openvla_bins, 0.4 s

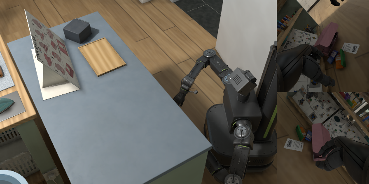R 294 104 2337, 5 67 74, -71 55 -44, 18, tips 13 24 104, 20 55 105, 5 54 105, -8 34 56, -18 32 50. L 303 370 2098, 5 66 75, 70 51 -50, 69, tips 13 2 105, 18 -80 105, 3 -80 106, -11 -81 102, -23 -81 89. Base. Camera 2089, -5 -66 -75

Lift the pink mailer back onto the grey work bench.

126 155 143 123 113 149 82 128 125 128 128 131 128 128 131 128 128 128 128 128 128 128 128 128 128 128 128 128 219 128 128 128 128 128 128 128 128 128 128 128 128 128 128 128 128 128 128
